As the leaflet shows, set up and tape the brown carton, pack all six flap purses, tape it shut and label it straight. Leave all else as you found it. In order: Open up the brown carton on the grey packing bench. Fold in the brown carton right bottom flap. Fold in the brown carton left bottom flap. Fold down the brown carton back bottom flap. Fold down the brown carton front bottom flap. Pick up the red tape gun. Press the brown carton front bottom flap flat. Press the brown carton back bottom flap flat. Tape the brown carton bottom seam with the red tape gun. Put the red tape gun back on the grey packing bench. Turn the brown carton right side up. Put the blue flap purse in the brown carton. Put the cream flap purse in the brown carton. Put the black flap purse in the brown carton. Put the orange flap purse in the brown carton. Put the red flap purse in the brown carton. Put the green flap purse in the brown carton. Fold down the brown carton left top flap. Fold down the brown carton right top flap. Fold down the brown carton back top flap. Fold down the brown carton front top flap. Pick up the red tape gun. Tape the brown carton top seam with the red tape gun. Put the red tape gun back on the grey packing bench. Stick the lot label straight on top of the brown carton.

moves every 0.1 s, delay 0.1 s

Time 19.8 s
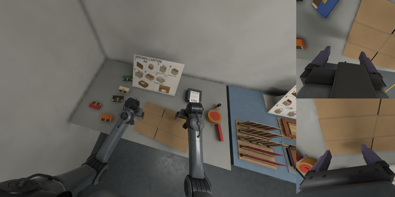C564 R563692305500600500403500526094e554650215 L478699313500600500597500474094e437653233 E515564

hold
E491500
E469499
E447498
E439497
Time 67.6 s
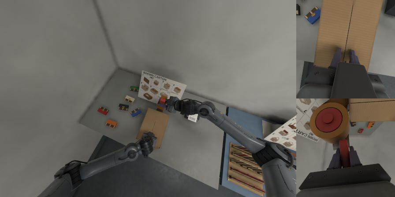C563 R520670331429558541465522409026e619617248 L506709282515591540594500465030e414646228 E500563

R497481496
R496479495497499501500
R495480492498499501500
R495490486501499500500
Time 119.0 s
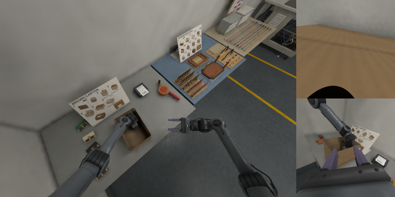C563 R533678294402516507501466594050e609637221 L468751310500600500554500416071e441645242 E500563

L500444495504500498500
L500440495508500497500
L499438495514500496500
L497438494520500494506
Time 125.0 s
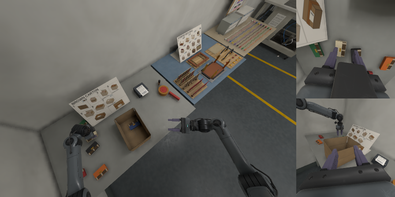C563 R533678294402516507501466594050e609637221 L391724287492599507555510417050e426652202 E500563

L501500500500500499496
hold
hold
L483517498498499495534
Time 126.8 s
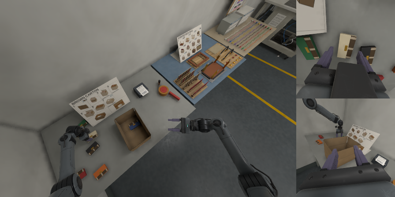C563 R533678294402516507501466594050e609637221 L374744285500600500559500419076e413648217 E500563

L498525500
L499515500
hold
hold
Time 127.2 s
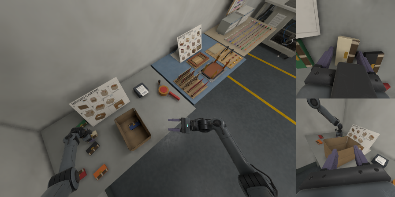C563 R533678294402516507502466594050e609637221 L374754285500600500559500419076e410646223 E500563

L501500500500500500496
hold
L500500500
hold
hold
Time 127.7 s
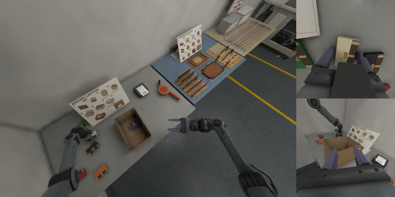C563 R533678294402516507501466594050e609637221 L374754285500600500559500419076e410646223 E500563

L500500500500500500496
hold
L500500500500500500496
hold
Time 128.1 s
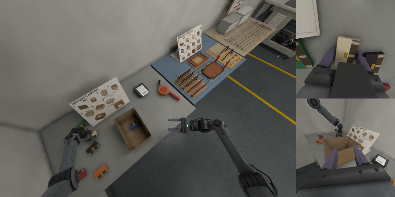C563 R533678294402516507501466594050e609637221 L374754285500600500559500419068e410646223 E500563

L500500500500500500496
hold
L500500500500500500496
hold
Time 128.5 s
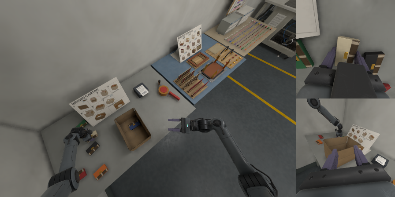C563 R533678294402516507501466594050e609637221 L374754285500600500559500419060e410646223 E500563

L500500500500500500496
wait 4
L507478502501501501500
L515456504502502503500
L526450503503502505500
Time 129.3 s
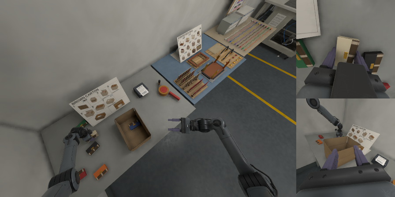C563 R533678294402516507501466594050e609637221 L375751286499600501558501419058e411647220 E500563

L536453505505503505500
L543454506506503504500
L544455504507502503500
L546456503508502502500
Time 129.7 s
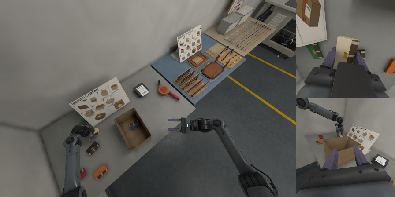C563 R533678294402516507501466594050e609637221 L390729288492599508555511417058e422651203 E500563

L549459502509502500500
L552462502509501498500
L554465502509501497500
L557469502508501495500
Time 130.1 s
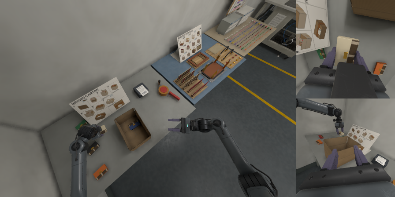C563 R533678294402516507501466594050e609637221 L411711289492597521553522418058e432651190 E500563

L560474502507501494500
L562480503506501494500
L563485503506501494500
L564490504504501493500
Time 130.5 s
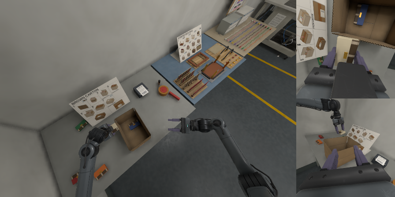C563 R533678294402516507501466594050e609637221 L437699290499595532554527420058e433650183 E500563

L565496505502501493500
L566502507501502494500
L559505506501502495500
L537503504500501496500
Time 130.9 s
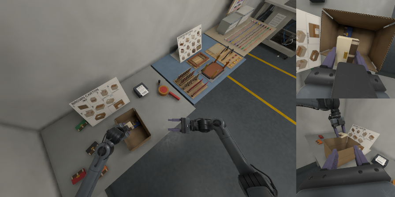C563 R533678294402516507502466594050e609637221 L465697292508593535555526420058e423650190 E500563

hold
L501501500
hold
L501504500499500501500
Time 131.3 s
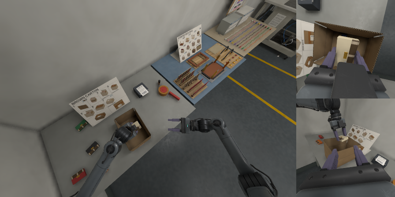C563 R533678294402516507501466594050e609637221 L474698293512593535555523420058e423651195 E500563

L504523499493500503500
L508544498487500504500
L511553498484500505500
L510554497483500506500
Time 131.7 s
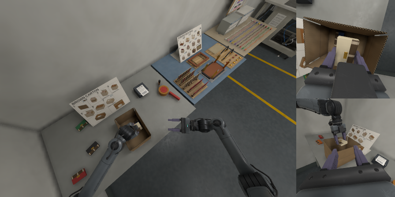C563 R533678294402516507502466594050e609637221 L476709292508596526554517418058e428652199 E500563

L508553497485500505500
L508553496489500504500
L506553495493500502500
L504551495496500501500e514498520
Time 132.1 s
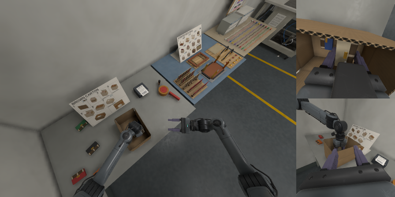C563 R533678294402516507502466594050e609637221 L480733291501600504554503416058e438653213 E500563

L502542496e512498516
L501530498500500500513
L500516499
hold
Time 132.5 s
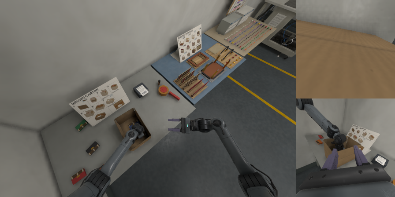C563 R533678294402516507502466594050e609637221 L482751289500600500554500416058e443652221 E500563

L500500500
hold
hold
hold
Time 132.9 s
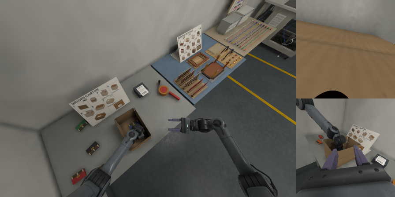C563 R533678294402516507501466594050e609637221 L482753289500600500554500416071e443652221 E500563

hold
L499474502
L497449504502500500500
L495440505505500498500
L494440505509500497500
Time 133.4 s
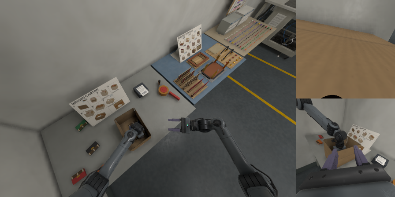C563 R533678294402516507501466594050e609637221 L481741290500600501554501416071e440653216 E500563

L492440506514500495500
L489440505519500494506
L482443502519499496500
L474448498515497499500
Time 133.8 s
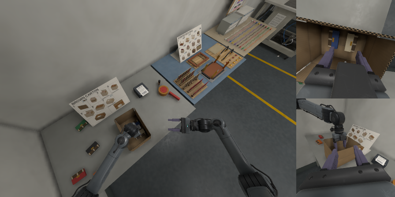C563 R533678294402516507501466594050e609637221 L478715293507597522554515417071e430653202 E500563

L461459491507494503500
L450473484500491506500
L443489480495491507500
L441501479492491506500
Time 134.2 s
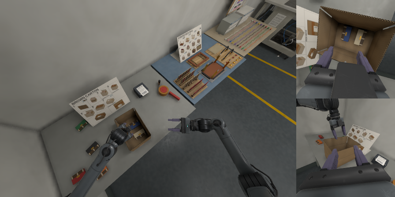C563 R533678294402516507501466594050e609637221 L461697289501594534560527425077e414648192 E500563

L442513479491492504500
L444521480491494503500
L446528480490495502500
L448532481490495500500
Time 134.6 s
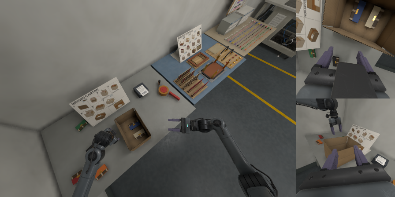C563 R533678294402516507501466594050e609637221 L436702280492597522567521429077e425647179 E500563

L450535482491496499500
L452536482492496499500
L452537483493496499500
L453538483494496498500
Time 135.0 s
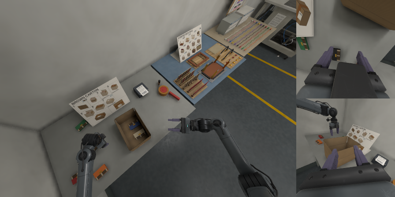C563 R533678294402516507501466594050e609637221 L415716272493599508571511431077e439649181 E500563

L454537484496497497500
L454536485497497497500
L453535485498496497500e486504522
L456532486499496497500e483502521
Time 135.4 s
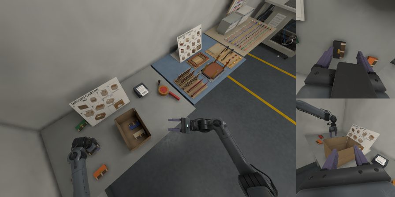C563 R533678294402516507502466594050e609637221 L394733265497600500575502434077e438652190 E500563

L474519491e488501512
L491505497
hold
L501500500
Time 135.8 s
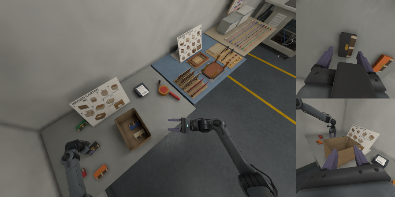C563 R533678294402516507502466594050e609637221 L382742261500600500577500436077e433652197 E500563

L500502500
L500512500
L500523500
L500528500
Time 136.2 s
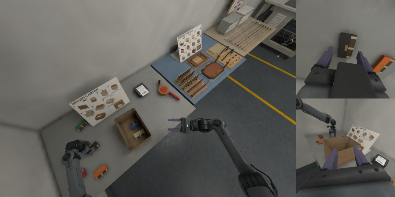C563 R533678294402516507501466594050e609637221 L382744261500600499577500436077e432652197 E500563

L501526501
L500515501
L500504500
L500500499
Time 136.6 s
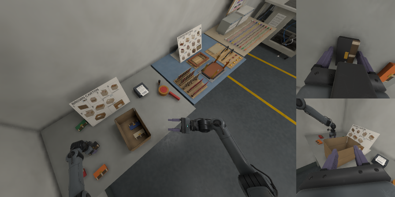C563 R533678294402516507501466594050e609637221 L382754261500600499577500436077e427652200 E500563

L501500499500500500496
L500500500
hold
hold
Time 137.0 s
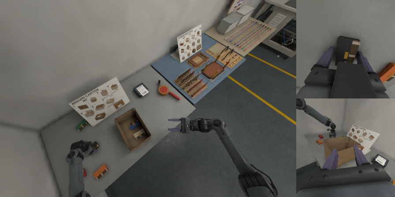C563 R533678294402516507501466594050e609637221 L382754261500600500577500436077e427652200 E500563

hold
L500500500500500500496
hold
L500500500500500500496
